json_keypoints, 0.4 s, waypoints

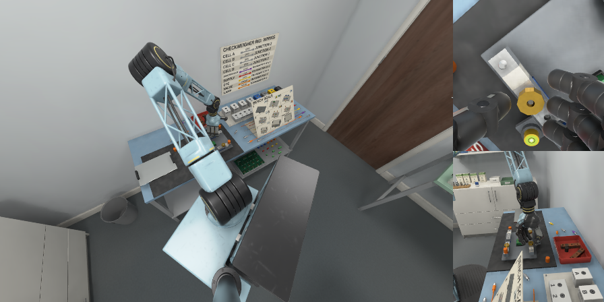R 454 -512 86, 0 0 -100, -36 93 0, 37, tips 0 -31 176, 30 28 178, 0 30 178, -30 28 178. Base. Camera -24 140 967, 28 -50 -82, -87 -49 0
{"arm": {"points": [454.2, -511.2, 206.2, 464.4, -538.5, 86.3, 443.7, -485.2, 86.1], "thumb": [0.0, -30.8, 175.9], "index": [30.3, 27.7, 178.0], "middle": [0.0, 29.7, 178.1], "ring": [-30.3, 27.8, 177.8]}, "base": [0.0, 0.0, 0.000]}

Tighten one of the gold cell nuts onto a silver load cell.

{"arm": {"points": [453.8, -511.2, 216.9, 476.0, -529.2, 97.0, 432.1, -494.3, 96.8], "thumb": [0.0, -30.7, 175.9], "index": [30.3, 28.0, 178.2], "middle": [0.0, 28.9, 178.1], "ring": [-30.3, 28.5, 177.8]}, "base": [0.1, -0.1, 0.000]}
